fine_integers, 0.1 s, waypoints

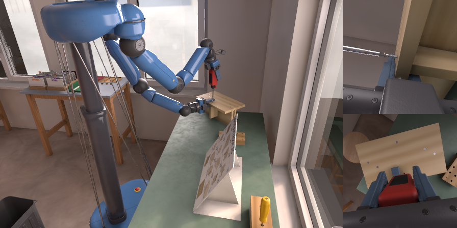R 649 -44 1115, 34 2 -94, 3 -100 -1, 46. L 645 -16 932, 100 8 0, 0 0 -100, 19. Base. Camera -248 -1307 1648, 37 81 -46, 90 -44 -6
64941,-4412,111508,-30836,-450,-5372,4610,64506,-1614,93231,-12423,11465,-11521,1934,0,0,0

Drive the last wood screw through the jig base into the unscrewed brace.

64884,-4415,110104,-30951,-439,-5290,3613,64578,-1628,93393,-12541,11452,-11469,0,-8,12,2
